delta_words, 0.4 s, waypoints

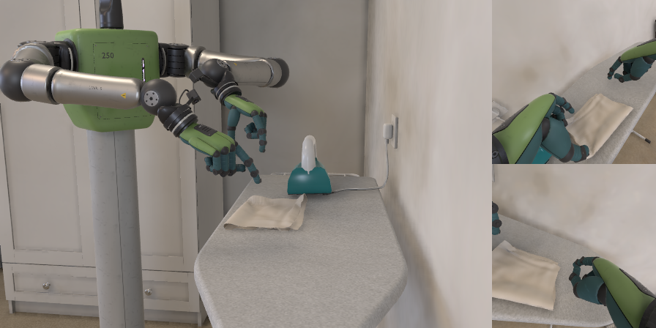R -42 235 1059, 18 98 12, 89 -11 -44, 0, tips 33 78 94, 29 110 122, 6 40 64, -10 37 59, -22 38 54. L 0 191 1240, 0 97 -23, -84 12 52, 45, tips 15 -6 125, 15 -88 126, 6 -44 74, -9 -40 66, -22 -39 60. Camera 1219, 0 18 98, 100 1 0

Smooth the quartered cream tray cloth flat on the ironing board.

R right 12 down 11 near 1 cw 1 tipleft 1t500501500i500500500m500499501r500500501l500500499 L right 22 down 10 near 23 tipaway 4 cw 15 tipright 6 close 9t500495500i500507500m500500500r500500500l501500500
